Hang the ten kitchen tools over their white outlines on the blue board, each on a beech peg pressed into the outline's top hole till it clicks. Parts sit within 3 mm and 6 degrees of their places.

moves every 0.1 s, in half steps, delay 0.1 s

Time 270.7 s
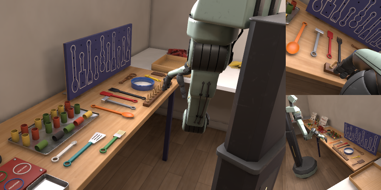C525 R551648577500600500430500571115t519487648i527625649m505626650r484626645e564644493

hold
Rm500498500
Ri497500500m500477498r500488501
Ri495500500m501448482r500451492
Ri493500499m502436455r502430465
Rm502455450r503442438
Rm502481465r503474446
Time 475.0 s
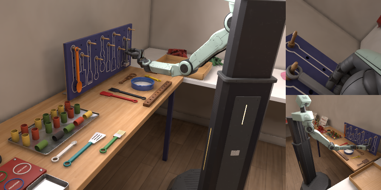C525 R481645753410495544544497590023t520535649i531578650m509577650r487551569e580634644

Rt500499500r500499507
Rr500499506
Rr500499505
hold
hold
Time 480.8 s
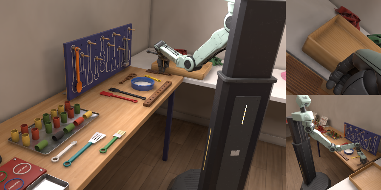C525 R549683756500600500543500591023t519535649i531577650m508577650r487548580e589631656

R500506500
hold
hold
Rt500503500i500498500m500497500
Rt500505500i500496500m500495500
Ri500496500m500495500
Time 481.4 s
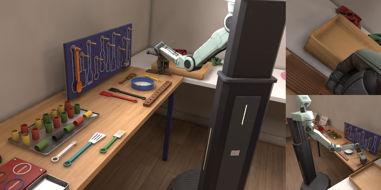C525 R549683756500600500542500591021t519536649i531576650m508575650r487548580e589631656

Rt500505500i500496500m500495500
Rt500505500i500496500m500495500
Rt500501500i500495500m500500499
Rt500504499i500499500m500498499
Rt501511497i499497499m499495498r500500498
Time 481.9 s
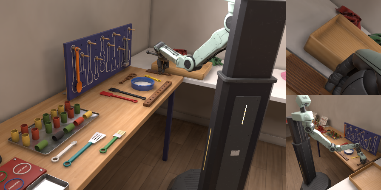C525 R549683756500600500542500591014t519538649i531571650m509571650r487548580e589631656

Rt502518494i499494497m499491497r500500496
Rt502520493i499492497m499491496
Rm499491496r500500496
R501498502m499490496r500500497
Ri498492497r500500497
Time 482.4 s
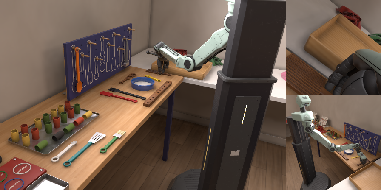C525 R549684756500600500542500591011t520541648i531571650m508570650r487549575e589631656

Rt501518494r500501497
R500498500
Ri499491497r500501497
hold
R500492500m500491496r500501497
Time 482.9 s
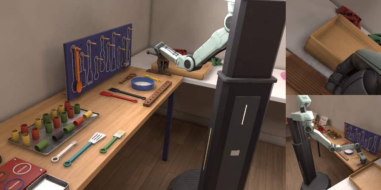C525 R549683756500600500542500591011t520541648i531571650m508570650r487550571e589631656

R500478500
R496464495504498499500
R484458482513492494500r500501499
R465460463522484489500
R444464442532474482500
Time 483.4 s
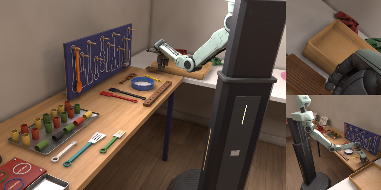C525 R546675754503600507538493592011t520541648i531571650m508570650r487551568e588634651

R429466426540466479500
R421470414543462476500
R421472409545460476500
R423474407543458478500
R425474406543458478500
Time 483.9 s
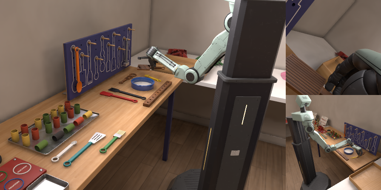C525 R527666734514588546501453588011t520541648i531571650m508570650r487552568e591646627

R426474406543458478500
R428474403543456478500
R428474403542454479500
R430474404542454479500
R432476404542454479500
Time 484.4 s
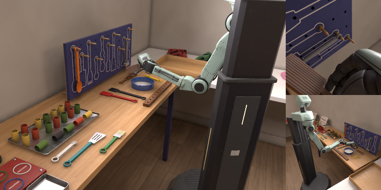C525 R506657710504560580458428555011t519541648i531571650m508570650r487552568e600652612

R432476402542454479500
R429476401540454479500
R429478401539452477500
R428478399539452477500
R428478397537452478500
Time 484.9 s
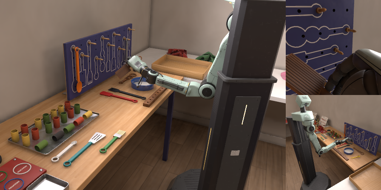C525 R486648684476528593429429503011t519541648i531571650m508570650r487552568e607655607

R428480397536452476500
R428484397536450476500
R430486398536450476500
R433490399535452477500
R437492406531454480500
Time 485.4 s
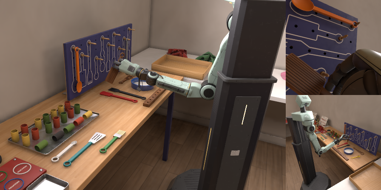C525 R465643656441507581426455450011t519541648i531571650m508570650r487552568e605654606

R439492412532456482500
R435492413534456481500
R431492413534454481500
R434496429530460482500
R440496450526470483500
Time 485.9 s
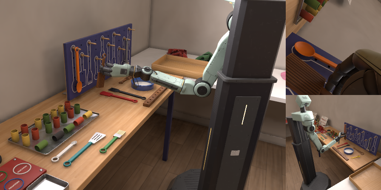C525 R446640631415499552448488415011t520541648i531571650m508570650r487552568e592650609

R452498480515482489500
R465498503505492494500
R482500508501496497500
hold
hold
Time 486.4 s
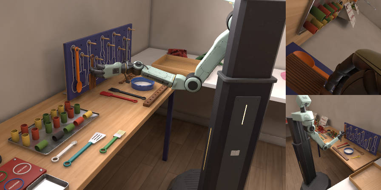C525 R436640627409500542458500409011t519541648i531571650m508570650r487552568e583646611

hold
R495500504503496497500
R488498510507492496500
R481498512506492498500
R474498512
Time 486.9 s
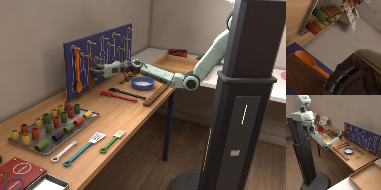C525 R433640629407500538462504408011t519541648i531571650m508570650r487552568e580644613

R471500513
R469498514
R474500512
R482500510
R491498505
